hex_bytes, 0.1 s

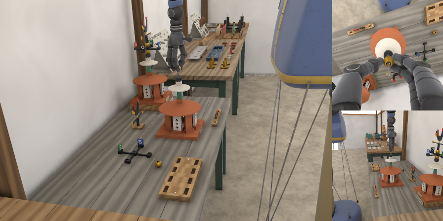R 34 427 1626, 0 100 0, -58 0 -81, 19, tips 0 -21 176, 15 21 178, -15 19 178. Base. Camera 784, -2 38 93, 100 6 0

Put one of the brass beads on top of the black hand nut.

8017FC87E800800800F91800800800800800800800800800800800800
